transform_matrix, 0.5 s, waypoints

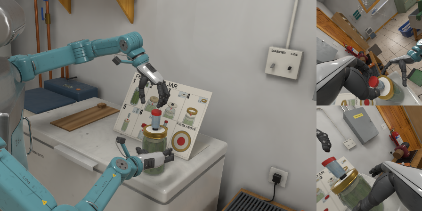R 573 46 116, 25 95 -20, 97 -26 0, 96, tips 15 -11 123, 22 105 124, 5 104 126. L 564 105 279, 0 0 -100, -77 64 0, 50, tips 15 -15 124, 21 -78 125, 4 -81 125. Base. Camera 318 -948 667, 23 91 -35, 97 -23 7
right matrix: 0.052 0.966 0.253 0.573 0.191 -0.258 0.947 0.046 0.980 -0.001 -0.198 0.116; gripper: 0.096; thumb: 0.015 -0.011 0.123; index: 0.022 0.105 0.124; middle: 0.005 0.104 0.126
left matrix: -0.640 -0.769 0.002 0.564 -0.769 0.640 0.000 0.105 -0.001 -0.001 -1.000 0.279; gripper: 0.050; thumb: 0.015 -0.015 0.124; index: 0.021 -0.078 0.125; middle: 0.004 -0.081 0.125
base: 0.000 0.000 0.000

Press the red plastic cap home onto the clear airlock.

right matrix: 0.052 0.967 0.250 0.557 0.191 -0.255 0.948 -0.009 0.980 -0.001 -0.198 0.128; thumb: 0.015 -0.012 0.123; middle: 0.005 0.106 0.126
left matrix: -0.640 -0.769 -0.001 0.493 -0.769 0.640 0.001 0.125 0.000 0.001 -1.000 0.312; gripper: 0.054; thumb: 0.015 -0.012 0.124; index: 0.021 -0.081 0.125
